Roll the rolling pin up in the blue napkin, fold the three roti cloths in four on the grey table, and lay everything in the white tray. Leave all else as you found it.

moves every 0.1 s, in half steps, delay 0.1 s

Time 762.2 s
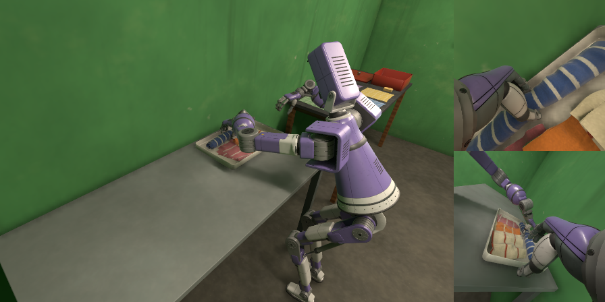C534 R598681637461590479421456457073t515503625i521590626m504591625r488591622e687676618 L511712610488598513564518426033t518487625i521438626m504440625r487441622e533660509

Lt498495499i500491499m500489499r500488499
Lt499497500i500494500m500495500r500494500
Li500498500m500499500r500497500
Lt500501500m500500501r500499500
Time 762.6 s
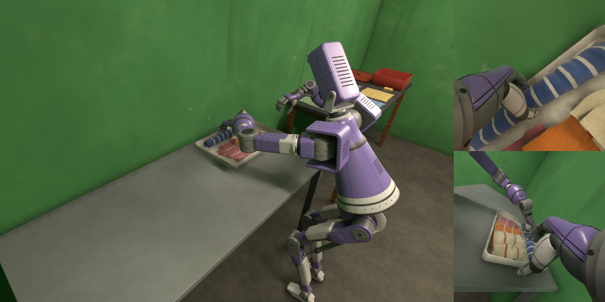C534 R598681637461590479421456457073t515503625i521590626m504591625r488591622e687676618 L511712610488598513565518426039t515479624i521426625m504425625r488426621e533660509

Lt500504500i500499500m500498500r500498500
L502498498t500501500i500501500m500500499r500500501
L502498496t500506500i500496500m500495499r500495500
L504498494t501501500i500499500m500499500r500499500
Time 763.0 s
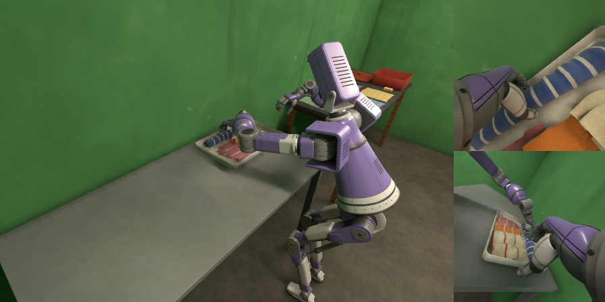C534 R598681637461590479421456457073t515503625i521590626m504591625r488591622e687676618 L512711609488598513565518426041t514481624i521425625m504425625r488424622e533660509

L504500494t501506500i500494500m500494500r500494500
L504500496t500501500i500499500m500499500r500499500
L504498498t500506500i500494500m500495500r500495500
Li500496500
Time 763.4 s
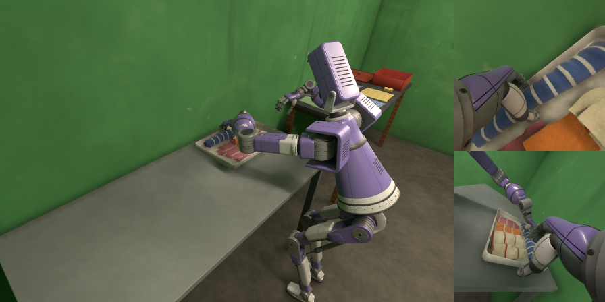C534 R598681637461590479421456457073t515503625i521590626m504591625r488591622e687676618 L512711608488598513565518426050t515485624i521421625m504420625r488420622e532660508

L502498498
hold
Lr500499500
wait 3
L500498500m500499500
L500494500i500499500r500499500
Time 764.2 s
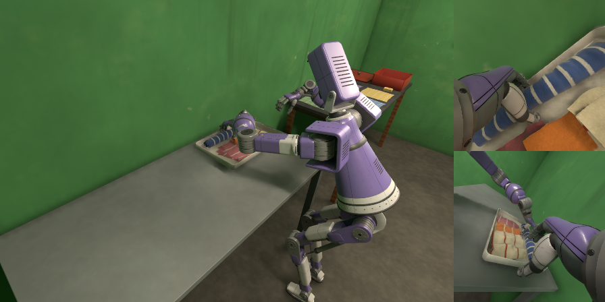C534 R598681637461590479421456457073t515503625i521590626m504591625r488591622e687676618 L513711608488598513565518426058t515490624i521417625m504417625r487416622e532660508

L500490500r500499500
L500486500t500502500i500498500m500498500r500498500e496486500
L500484500t500501500i499500500m500499500r501500500
L500480498t500503500i500498500m500497500r500498500
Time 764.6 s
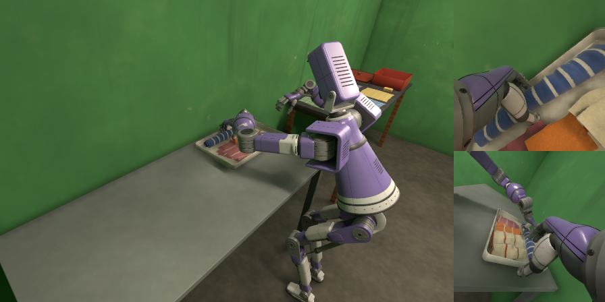C534 R598681637461590479421456457073t515503625i521590626m504591625r488591622e687676618 L513709608488598514565518426059t515490624i521416625m504416625r487415622e531659508

L502478498t500501500i500499500m500500501r499500500
L502474498t500504500i500496500m500496500r500496500
L502470498t500500501i500499500m501500500r500499500
L502464498t500505500i500495500m500495500r500495500
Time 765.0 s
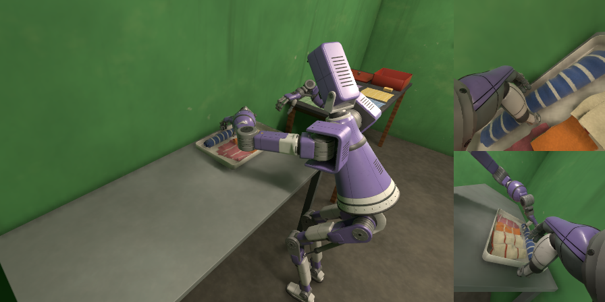C534 R598681637461590479421456457073t515503625i521590626m504591625r488591622e687676618 L513705608488598514564518426063t515492624i521414625m504414626r487414622e531657507

L504462496t500501500i500499500m500499500r500499500
L505454486t500506500i500495500m500494500r500494500
L501448472502498502500t500502500i500499500m500499500r500499500e485468471
L502440456504496504500t500506500i500494500m500494500r500494500e482470459
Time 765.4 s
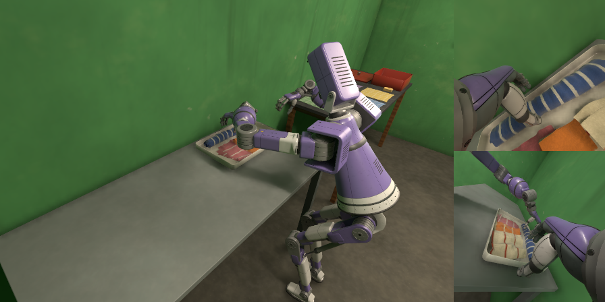C534 R598681637461590479421456457073t515503625i521590626m504591625r488591622e687676618 L514697607488598514565518426071t515496625i521410625m504410625r487410622e530653506

L502438442504494504500t500502500i500498500m500499500r500499500e478470441
L501446432504494504500t500506500i500494500m500493500r500494500
L499454428504494504500t500502500i500498500m500498500r500499500
L499464428504494502500t500505500i500494500m500494500r500494500
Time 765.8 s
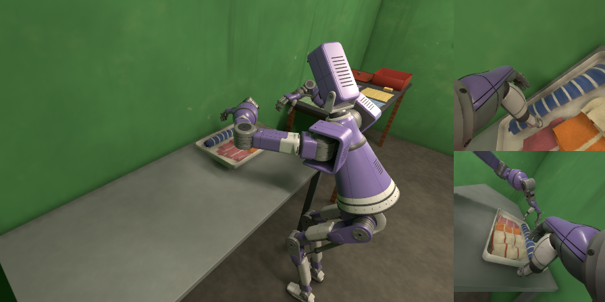C534 R598681637461590479421456458073t515503625i521590626m504591625r488591622e687676618 L514685596484597516566522429081t515501625i521406626m504406625r487405622e526647495

L497474426504496502500t500502500i500498500m500499500r500498500
L495476422504496504500t500505500i500496500m500495500r500494500
L493480418504496504500t500502500m500498500r500498500
L491482414504494504500t500503500i500496500m500495500r500496500e501490416
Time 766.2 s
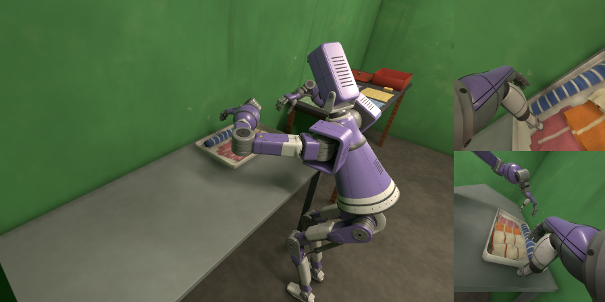C534 R598681637461590479421456457073t515503625i521590626m504591625r488591622e687676618 L513678580481596519568527432090t515506625i521400626m504401626r487401622e523646480

L490484408504494504500i500499500m500498500r500498500e506492404
L490484404504496504500t500503499i500498499m500496500r500496500e514492402
L488488399504496504500t500501500i500501500m500499500r500499500e522496397
L486486393504496504500t500503500i500497499m500497500r500498500
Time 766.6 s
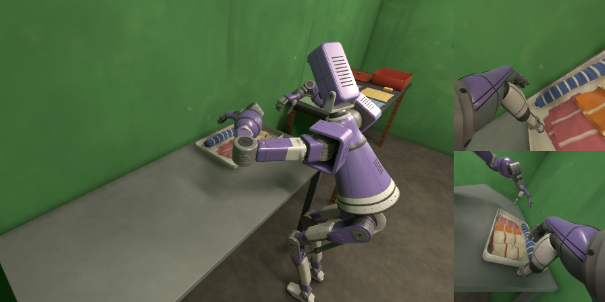C534 R598681637461590479421456458073t515503625i521590626m504591625r488591622e687676618 L512675562477595521569531435096t515509624i521398625m504397626r487396622e525645461

L484492389502494504500t501500500i500497499m500501500r500501500
L484494389502494502500t501502499i500494498m500498499r500498500
L484496395504496502500m500499500
L487498413502498502500m500498500
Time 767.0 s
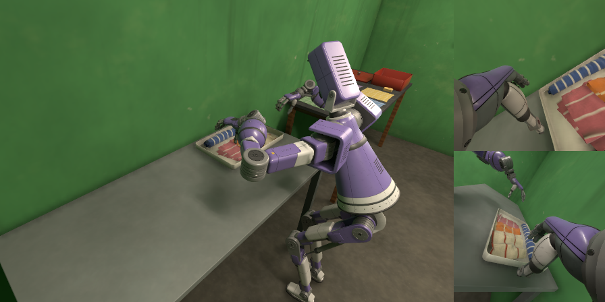C534 R598681637461590479421456458073t515503625i521590626m504591625r488591622e687676618 L509673540473594523571535439096t515510623i521398625m504396625r487395622e533644439

L492500442502498502500t500501500
L495500468
L496500488
hold
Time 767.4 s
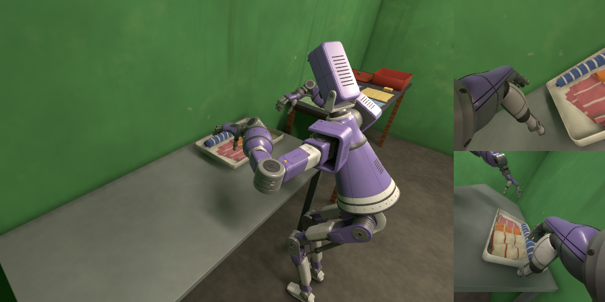C534 R598681637461590479421456457073t515503625i521590626m504591625r488591622e687676618 L507672527472593524571537440096t515512623i521397625m504394625r487393622e543643425

hold
hold
hold
hold
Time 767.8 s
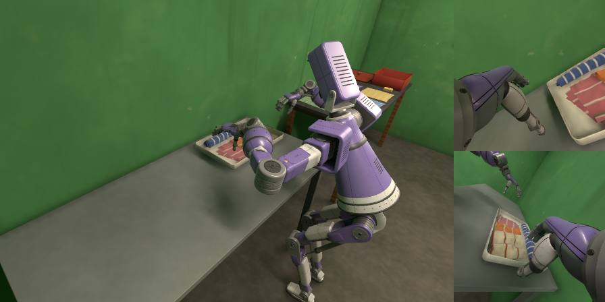C534 R598681637461590479421456457073t515503625i521590626m504591625r488591622e687676618 L507672526472593524571537440096t515512623i521397625m504394625r487393622e543643424

hold
hold
hold
hold
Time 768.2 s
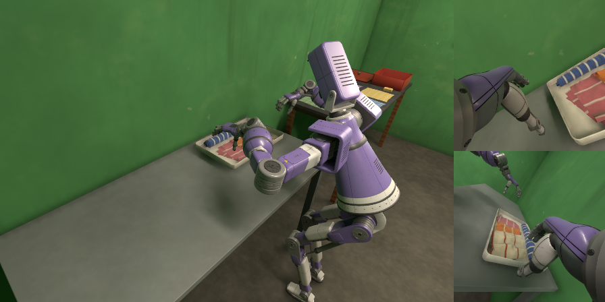C534 R598681637461590479421456457073t515503625i521590626m504591625r488591622e687676618 L507672527472593524571537440096t515512623i521397625m504394625r487393622e543643424

hold
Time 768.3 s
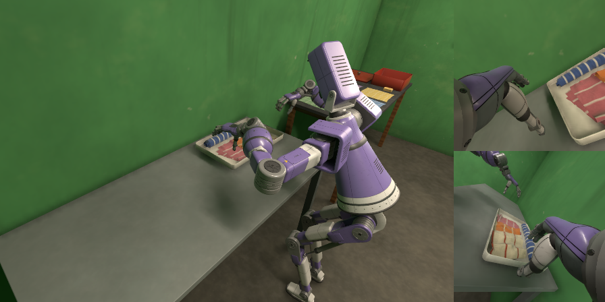C534 R598681637461590479421456457073t515503625i521590626m504591625r488591622e687676618 L507672527472593524571537440096t515512623i521397625m504394625r487393622e543643424

hold
hold
hold
hold
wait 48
done
